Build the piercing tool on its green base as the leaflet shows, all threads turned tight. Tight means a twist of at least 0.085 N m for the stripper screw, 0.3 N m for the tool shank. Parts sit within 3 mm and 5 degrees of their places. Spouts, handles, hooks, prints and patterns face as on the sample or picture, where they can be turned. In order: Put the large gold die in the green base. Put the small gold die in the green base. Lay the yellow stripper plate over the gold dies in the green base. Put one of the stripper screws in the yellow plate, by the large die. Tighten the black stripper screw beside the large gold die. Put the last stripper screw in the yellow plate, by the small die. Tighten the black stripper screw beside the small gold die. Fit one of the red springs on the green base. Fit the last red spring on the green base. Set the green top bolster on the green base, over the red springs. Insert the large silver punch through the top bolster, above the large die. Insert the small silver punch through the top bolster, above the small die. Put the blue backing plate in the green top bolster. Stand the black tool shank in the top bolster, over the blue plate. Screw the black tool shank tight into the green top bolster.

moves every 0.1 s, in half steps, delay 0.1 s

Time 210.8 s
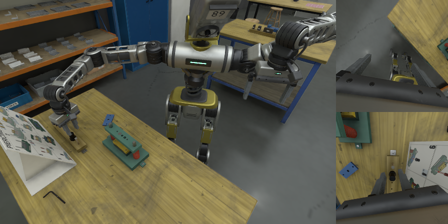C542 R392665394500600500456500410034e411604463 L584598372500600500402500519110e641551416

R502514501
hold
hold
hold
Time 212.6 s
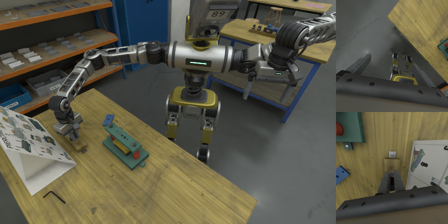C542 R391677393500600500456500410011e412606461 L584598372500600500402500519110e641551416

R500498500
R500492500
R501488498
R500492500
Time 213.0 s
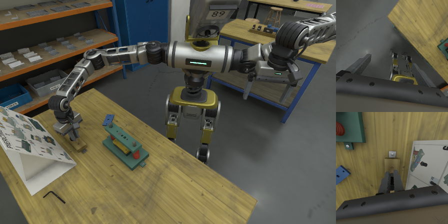C542 R391676393500600500456500410011e412606461 L584598372500600500402500519110e641551416

R500496500
hold
hold
R500488500
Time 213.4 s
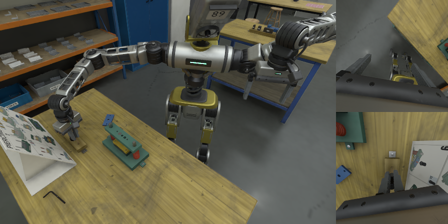C542 R392675393500600500456500410011e412606461 L584598372500600500402500519110e641551416

R500474500
R505452499
R517436499
R541432494
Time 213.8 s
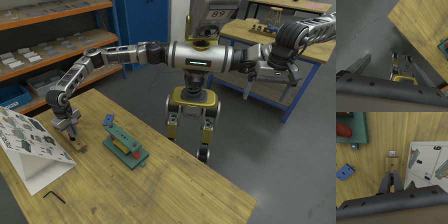C542 R392667393500600500456500410011e412604462 L584598372500600500402500519110e641551416

R563438491
R581450490
R591460489
R596466488
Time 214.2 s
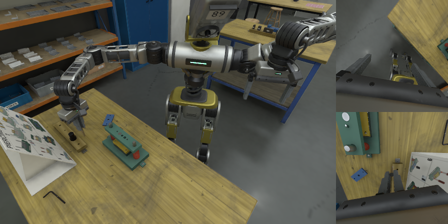C542 R405656392499600500456500410011e411602463 L584598372500600500402500519110e641551416

R597468486
R597468486
R596468488
R596468488
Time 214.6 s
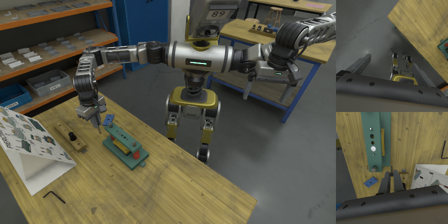C542 R428647388499600500456500410011e412602459 L584598372500600500402500519110e641551416

R594470487e508490451
R589478488
R578490491
R552514494
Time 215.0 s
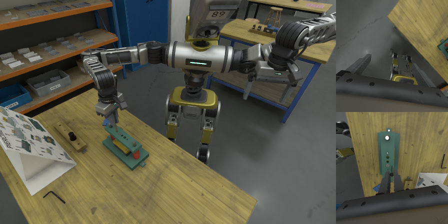C542 R448642386499600500456500410011e414600449 L584598372500600500402500519110e641551416

R525534497
R508534498
R503524499
R500514500
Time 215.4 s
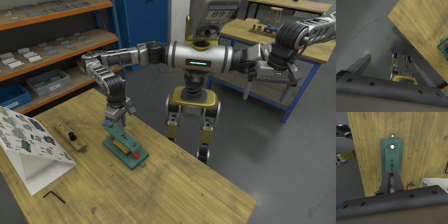C542 R454648385500600500456500410011e415602445 L584598372500600500402500519110e641551416

hold
hold
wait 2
R499504502
R499510502
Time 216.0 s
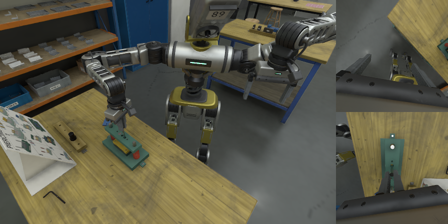C542 R454649385500600500456500410011e415603445 L584598372500600500402500519110e641551416

R499516502
R500518500
R500520500
R500522500
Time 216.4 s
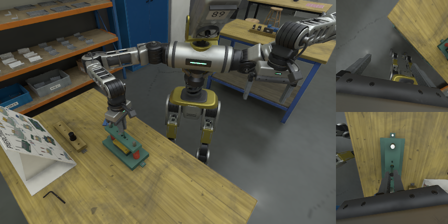C542 R453652385500600500456500410011e415604446 L584598372500600500402500519110e641551416

R500524500
R500526500
R498532499
R500536500
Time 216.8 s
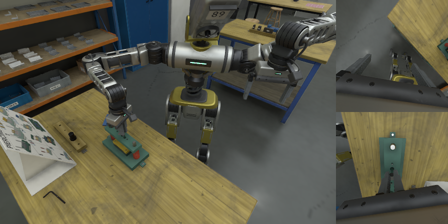C542 R453657385500600500456500410011e415605446 L584598372500600500402500519110e641551416

R500530500
R500518500
R500508500
hold
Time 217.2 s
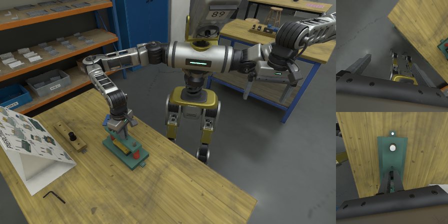C542 R453663385500600500456500410011e415607446 L584598372500600500402500519110e641551416

hold
R500500500500500500511
hold
hold
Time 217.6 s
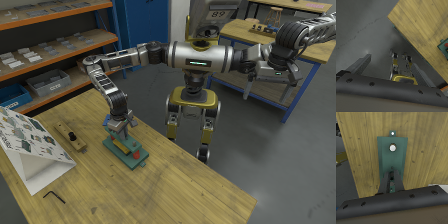C542 R453664385500600500456500410022e415607446 L584598372500600500402500519110e641551416

hold
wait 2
R499488502
R499474502500498500500
R495458509500492500500
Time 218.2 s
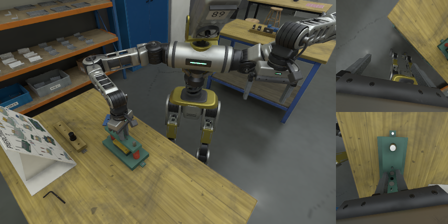C542 R453663385500600500456500410022e415607446 L584598372500600500402500519110e641551416

R490450517500482500540
R478458533500466500540
R469474547500452500536
R464490553500446500500
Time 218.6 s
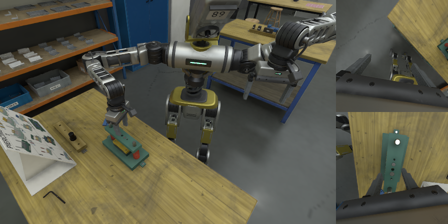C542 R452654388500600500465500406051e413604451 L584598372500600500402500519110e641551416

R463502555500444500500
R463506555502444501500
R465506554502444501500
R465506554501444498500
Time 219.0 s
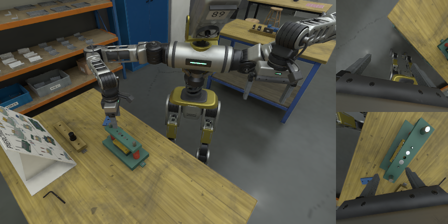C542 R444652400500600500505500400072e411602466 L584598372500600500402500519110e641551416

R463504555501444498500
R463504555500444500500
R464506556500444500500
R464506556500444500500
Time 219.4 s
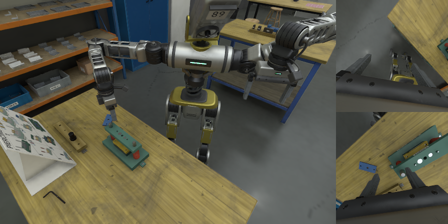C542 R435654413500600500551500414072e412599482 L584598372500600500402500519110e641551416

R463506555500442500500e519490565
R463504555502442501500
R464504553500444500500
R465506554500444500500
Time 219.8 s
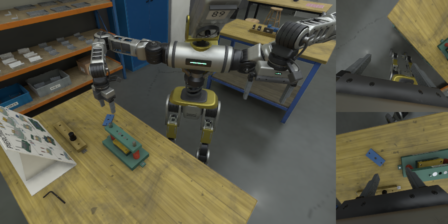C542 R428655424500600500579500438072e417596496 L584598372500600500402500519110e641551416

R465512554500444500500
R467532550500448500500
R469554544500454500500e521496536
R479576527500470500500e505502510
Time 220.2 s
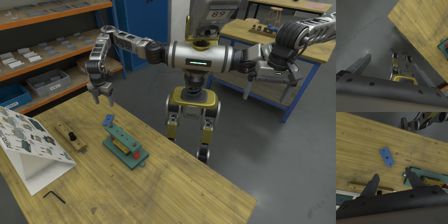C542 R419659437501600500598499480072e423593508 L584598373500600500402500519110e641551416

R491590511499486502500e491504483
R498586503e485502475
R502568501e486508473
R502546501
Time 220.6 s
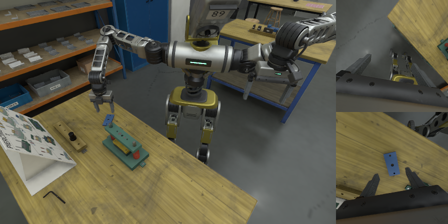C542 R417674441500600500600500494072e422593507 L584598372500600500402500519110e641551416

R500528500
hold
R500502500
R500500500
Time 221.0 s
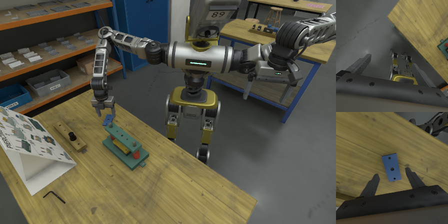C542 R417684441500600500600500494072e420594504 L584598372500600500402500519110e641551416

hold
hold
R502510501
R503522502503502499500
R501530503
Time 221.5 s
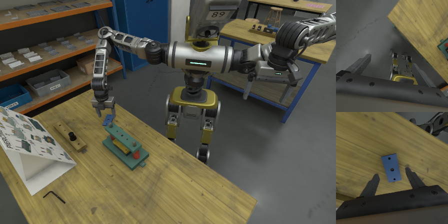C542 R417685441500600500600500494072e420594504 L584598372500600500402500519110e641551416

R500532500500500500500
R502526501
R500516500
R500508500
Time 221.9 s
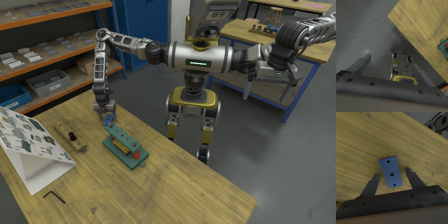C542 R417691441500600500600500494072e418595500 L584598372500600500402500519110e641551416

hold
hold
hold
R500500500500500500460
R500500500500500500460
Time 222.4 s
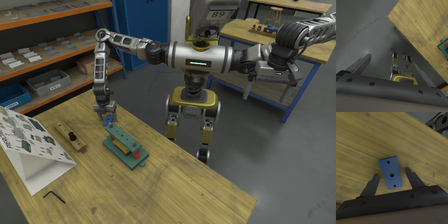C542 R417692441500600500600500494072e418595500 L584598372500600500402500519110e641551416

R500500500500500500460
R500500500500500500460
R500500500500500500490
R500500500500500500490
R500500500500500500490
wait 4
R500486500
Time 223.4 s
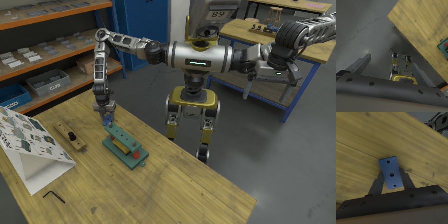C542 R417692441500600500600500493044e418595500 L584598372500600500402500519110e641551416

R500470500
R500444500
R500420500e521492538
R501404498e523496539
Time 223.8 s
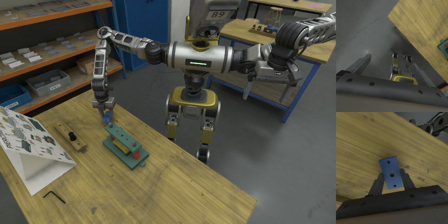C542 R417683441500600501600500494044e420594503 L584598372500600500402500519110e641551416

R503398495500498500500e519496530
R510400483500490500500e508500514
R521408466500482500500
R535432442500472500500
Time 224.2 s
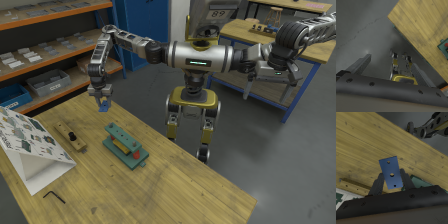C542 R418664440500600500600500497044e424593510 L584598373500600500402500519110e641551416

R545458425500464500500
R551476414500458500500
R555486412500456500500
R556492410500456500500
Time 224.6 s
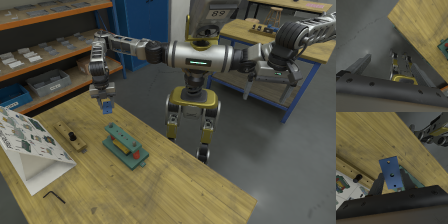C542 R429653422500600501596500527044e416596496 L584598372500600500402500519110e641551416

R556492410498456499500
R556492410498456499500
R555492412500458500500
R553500415500458500500
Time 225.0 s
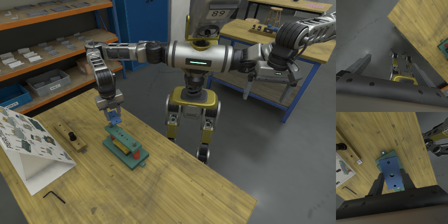C542 R439652405500600500584500554044e411600471 L584598372500600500402500519110e641551416

R548508424498462499500
R533524450498474499500
R515538474500488500500
R505536491500496500500
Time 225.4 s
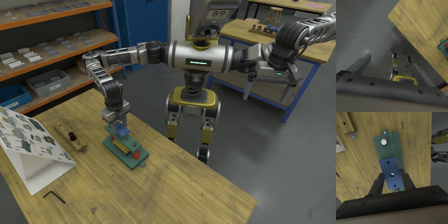C542 R449654389500600501567499574044e413604451 L584598372500600500402500519110e641551416

R501526498
R499512502
hold
hold
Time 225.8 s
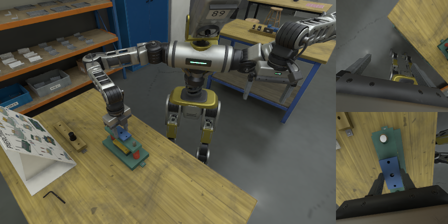C542 R450660388500600500566499576044e414606450 L584598372500600500402500519110e641551416

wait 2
R502502501
R501506503
R501508503
R499508502
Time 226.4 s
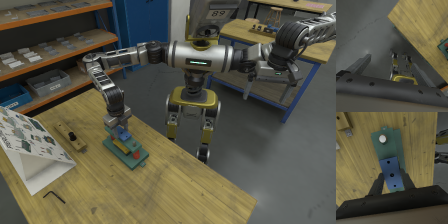C542 R450661388500600501566499575044e414607450 L584598372500600500402500519110e641551416

R500510500
R500510500e498498503
Re499496502
R500508500498500499500
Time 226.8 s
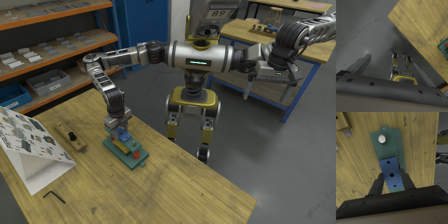C542 R450662388500600500566500575044e414607450 L584598372500600500402500519110e641551416

hold
hold
R500508500501500498516
hold
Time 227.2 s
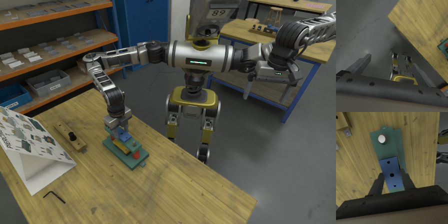C542 R450663388500600500566500575044e414606451 L584598373500600500402500519110e642551416

hold
hold
hold
hold
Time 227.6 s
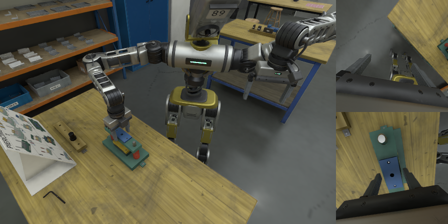C542 R450664388500600500566500575060e414607450 L584598372500600500402500519110e642551416

R500488500
R499472502
R492454502500496500500
R481444505500490500500
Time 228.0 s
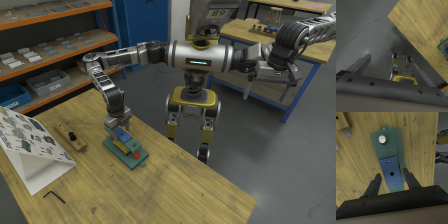C542 R450662388500600500566500575060e414606451 L584598372500600500402500519110e642551416

R453454509500480500500
R424476515500468500494
R407498519500460500500
R400512519500456500500
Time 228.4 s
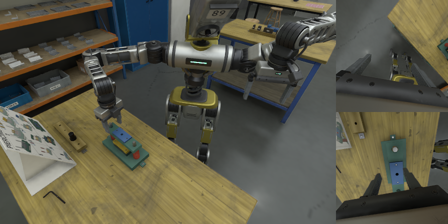C542 R440652390500600500554500584054e412603457 L584598372500600500402500519110e642551416

R398518518500454500500
R400520519499454502500
R399520521499454502500
R397518520502454501500
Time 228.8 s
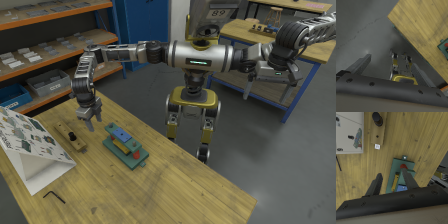C542 R418655394501600500523500597054e411602466 L584598372500600500402500519110e642551416

R398518518502454501500
R400520519499454502500
R404524520499456502500
R415530517500460500500
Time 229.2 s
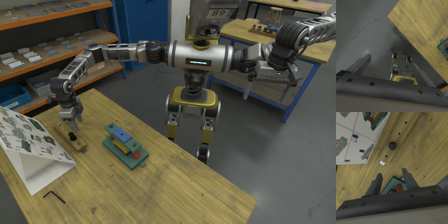C542 R396659399500600500489500599054e411602469 L584598372500600500402500519110e642551416

R443542510500472500500
R469548505499486502500
R489540503501494503500
R498526499
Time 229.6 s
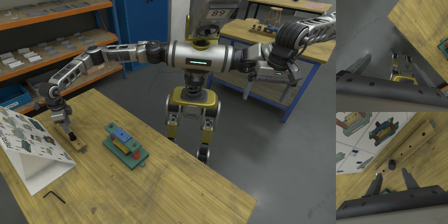C542 R382668402501600500469500595054e411604467 L584598372500600500402500519110e642551416

R501514498
hold
hold
hold
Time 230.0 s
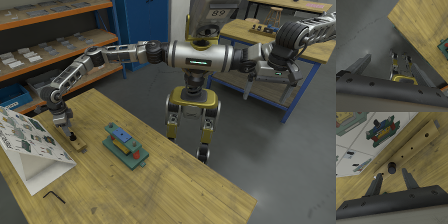C542 R382671402500600500468500595054e411605466 L584598372500600500402500519110e642551416

hold
R500512500
R502524501
R502540501
R501550498
